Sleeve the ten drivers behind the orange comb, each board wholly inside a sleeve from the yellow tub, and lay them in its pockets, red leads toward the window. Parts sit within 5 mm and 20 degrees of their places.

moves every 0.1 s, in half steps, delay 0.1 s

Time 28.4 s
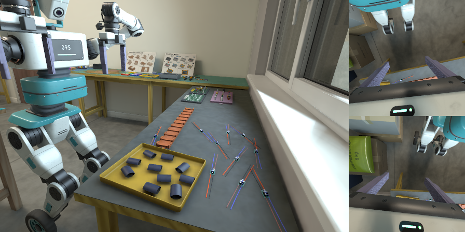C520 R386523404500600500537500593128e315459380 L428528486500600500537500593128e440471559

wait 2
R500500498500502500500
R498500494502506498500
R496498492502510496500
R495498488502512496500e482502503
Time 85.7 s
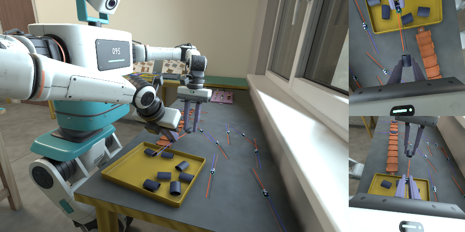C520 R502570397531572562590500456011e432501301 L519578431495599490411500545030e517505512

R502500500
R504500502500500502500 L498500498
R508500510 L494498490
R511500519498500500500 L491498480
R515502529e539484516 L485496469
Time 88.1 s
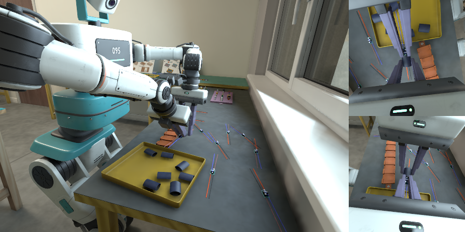C520 R509573412530573561590500456011e451500310 L513576419495599490411500545030e520504500

hold
hold
R500500500500500500505
hold
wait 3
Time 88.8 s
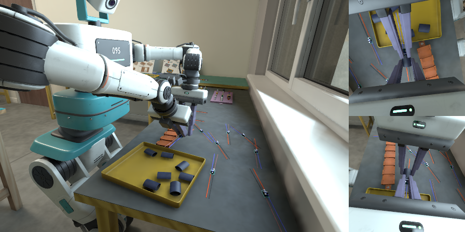C520 R510573412531573561590500456015e451500311 L513576419495599490411500545030e520504500

hold
R498500496
R493500488
R487504475
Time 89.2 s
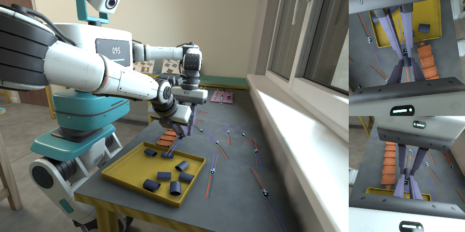C520 R510573412531573561590500456016e451500311 L513576419495599490411500545030e520504500

R482512463
R482516465e467502480
R489512477e480500489
R496506492
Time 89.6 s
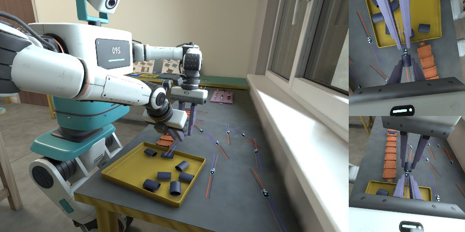C520 R506575405531573561590500456016e444501307 L513576419495599490411500545030e520504500

hold
hold
R500500500500500500492 L500500500
hold
hold
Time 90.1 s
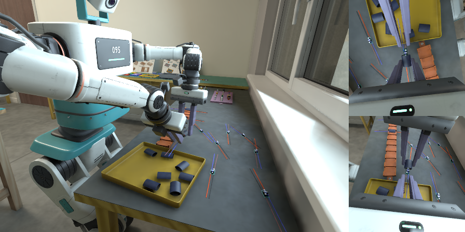C520 R506576404531573562590500456016e443501306 L513576419495599490411500545030e520503500

hold
hold
R502496502
R504494506
R507494516
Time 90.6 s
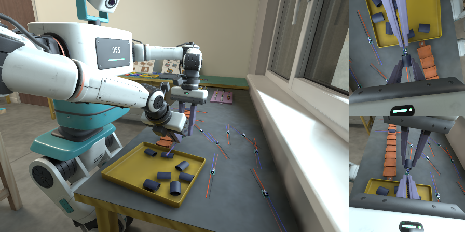C520 R506575405531573562590500456006e443501306 L513576419495599490411500545030e520503500

R511494523
R513496525
R511500521
R505500514
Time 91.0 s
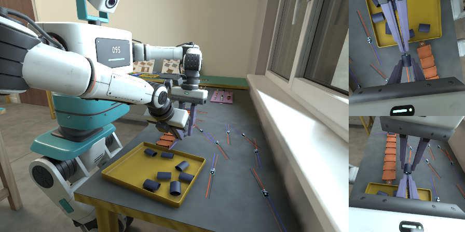C520 R508574409531573561590500456006e448500308 L513576419495599490411500545030e520503500

R504500506500500500512
hold
hold
hold
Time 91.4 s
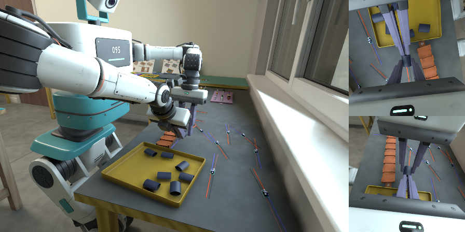C520 R509574411530573561590500456006e450500310 L513576419495599490411500545030e520503500

hold
hold
hold
hold
R496488494
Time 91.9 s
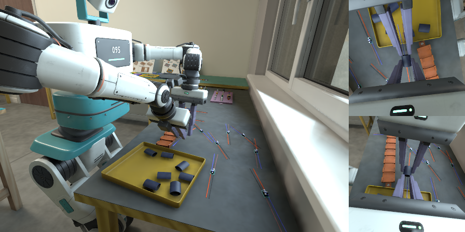C520 R509574411530573561590500456018e450500310 L513576419495599490411500545030e520503500

R493476486 L500500502
R485468473 L500500506500502500500
R480466461498500502522 L501500518502508500500
R484476455494502504500 L504500546502518500500
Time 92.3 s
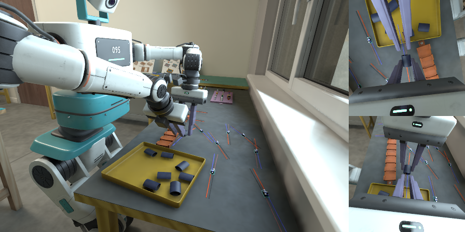C520 R507569406531573561590500456018e445499307 L513576420495599491411500546030e520503501

R490492455486506507500 L508500578502530498500
R500500456469510519500e519450517 L511500607502540498500
R508504450453514528500 L514500625504548498500
R517510445444518534500 L514500635504552498500
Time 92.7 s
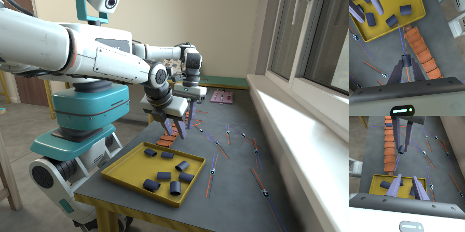C520 R505567396526585546587501451040e441493306 L515576438495600493425500567030e516504515

R517520445444520535500 L514500637504554498500
R512540453450516532500 L514500637504554498500
R510558462461512526500 L514500637504552496500e420498596
R507560476477508517500 L514500635502552496500e410496590
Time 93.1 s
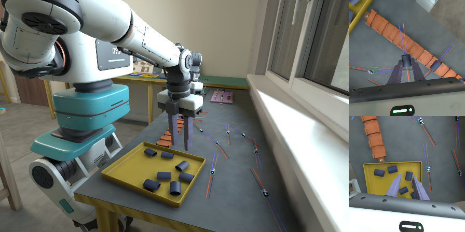C520 R508574385506599508580500440040e459482321 L518576469495600497458500591030e503504540

R505550488490504510500 L514502635502554496500
R500532494e515508515 L512504635502554496500
R500516498498500500500e506498508 L512510633502552496500
Re502496504 L512518623502548496500
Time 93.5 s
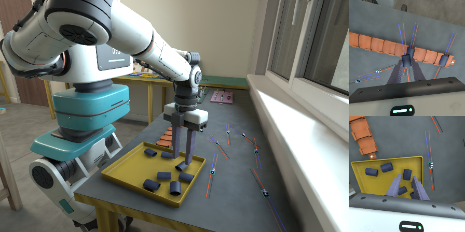C520 R509583382499600500578501437040e467485328 L521577498498600499496501600030e481505558

L513524607502542498500
L508526580502532498500
L505526556502522498500
L505520532502512498500
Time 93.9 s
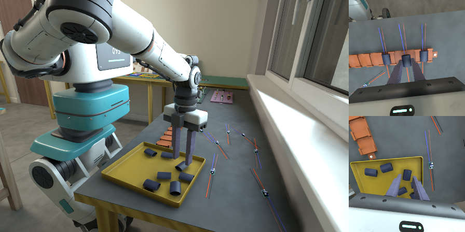C520 R509583382500600500578500437040e467484329 L522582519499600499524501597030e465506565

L503514512502506498500
hold
L500502500
hold
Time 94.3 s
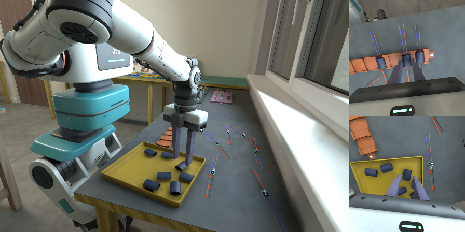C520 R509583382500600500578500437040e467484329 L523585522500600500528500596030e463506566

hold
hold
L500500500
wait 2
R500504500 L500502500
R500510500 L500506500
R498518500 L500512500
R498524500 L500516500
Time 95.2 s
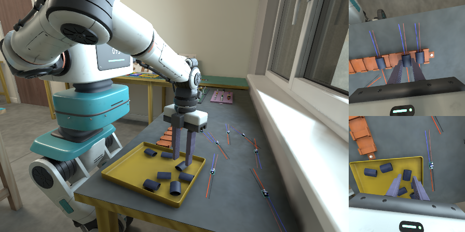C520 R509584382500600500578500437040e467485329 L523585522500600500528500596030e463506566

R500524500 L500516500
R500518500 L500512500
L500506500
R500502500
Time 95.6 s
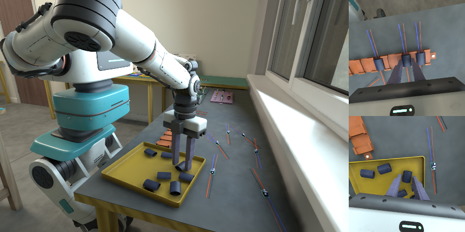C520 R509589382500600500578500437040e468487329 L523589522500600500528500596030e464506565

hold
R500502500500500500489 L500500500500500500506
hold
hold
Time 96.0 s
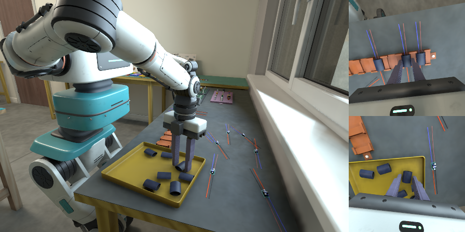C520 R509589382500600500578500437040e468488329 L523589522500600500528500596030e464506565

hold
hold
R500498500500500500497
hold
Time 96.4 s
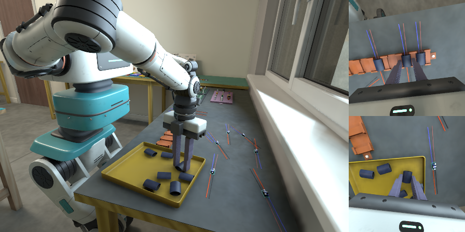C520 R509589382500600500578500437030e468488329 L523589522500600500528500596036e464506565

R500500500
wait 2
R500494500 L500494500
R500484500 L500486500
R500468500 L500472500
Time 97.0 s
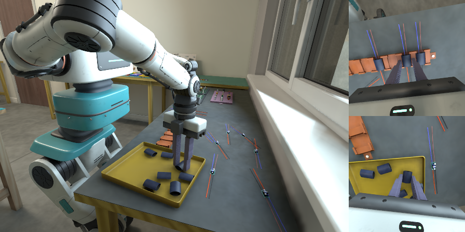C520 R509588382500600500578500437030e468487329 L523588522500600500528500596036e464506565

R498456500500496500500 L502460496500498500500
R496456502504478496500 L511462484500488500500
R490466504506458496500 L526472467500474500500
R486480505510442496500 L545484440500454502500
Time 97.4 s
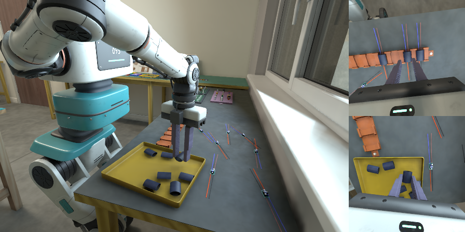C520 R508580383501600502585500447030e465484327 L525580519500600500522500598036e464506565

R484492505512434497500 L562494415500436502500
R488500503510448496500e487512483 L571500399500424504500e615492439
R494500502506468498500 L575500391496418510486
R496500502502486500500 L579500389487416523500
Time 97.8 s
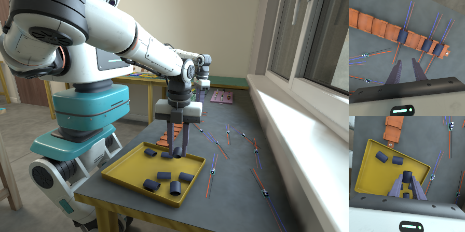C520 R505578384502600510599500485030e461485321 L538579500497600500472499596036e485505556

L579502389476416537500
L575502391460418544500
L573502395446422544500
L568504409440430537500
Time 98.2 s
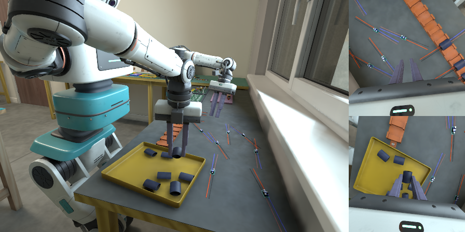C520 R505578384501599510599500489030e460486321 L555579476476592470421500562022e506507536

L560508423443438527500
L545512444453454516500
L530514465468470507500
L517512483482482501500
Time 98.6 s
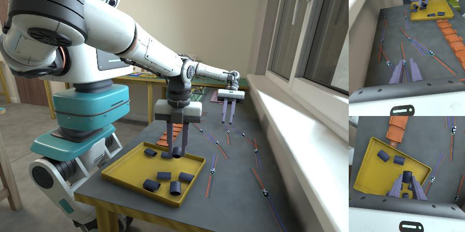C520 R505578384501599510599500488030e460486321 L566581461480568430404499526022e509519529

L508508496492492500500
L502504500
hold
hold
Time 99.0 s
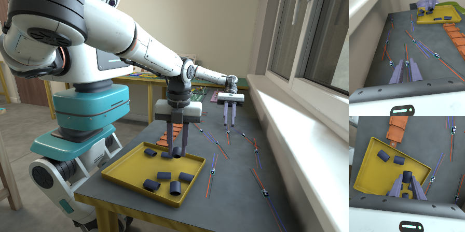C520 R505578384501599510599500488030e460486321 L568582459484564425402500521022e508522529

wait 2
L500504498
L498508492
L497518486
L497524482
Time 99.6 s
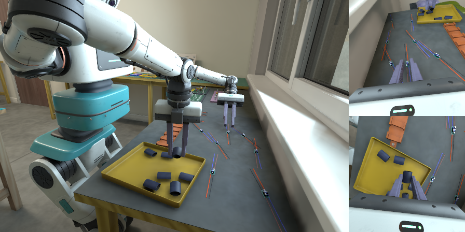C520 R505578384501599510599500488030e460486321 L568583459484564425402500521022e508522529

L499524488500502500500
L500518494
L500510498
hold
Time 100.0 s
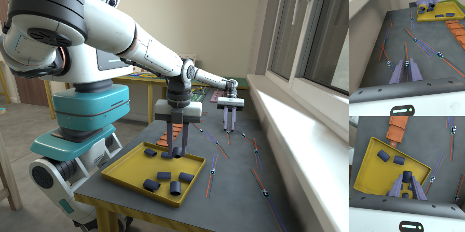C520 R505578384501599510599500488030e460486321 L567588456483564425402500522022e509525526

hold
L500500500500500500487
hold
hold
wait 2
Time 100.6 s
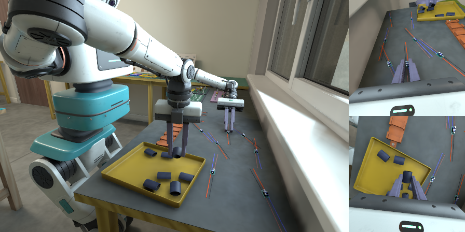C520 R505578384501599510599500488030e460486321 L567588456483564425402500522011e509525526

L500500500500500500497
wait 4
L500492500
L500480500
L500458500
L498440500e499466518
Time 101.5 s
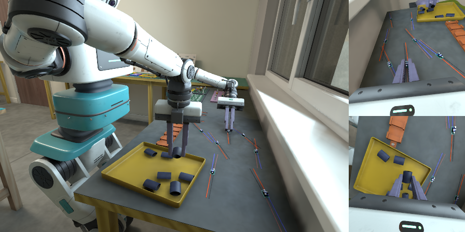C520 R505578384501599510599500488030e460486321 L567587456483564425402500522011e509524527

L490432496
L479438487502498500500
L453458472
L424476456504496500500
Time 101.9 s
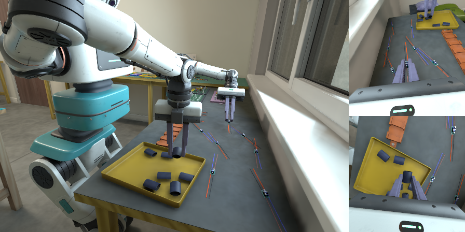C520 R505578384501599510599500488030e460486321 L565573454484565425402500521011e507517533

L400490443504494500500
L387496435504496500500
L381500433506496500500
L383500431506496500500
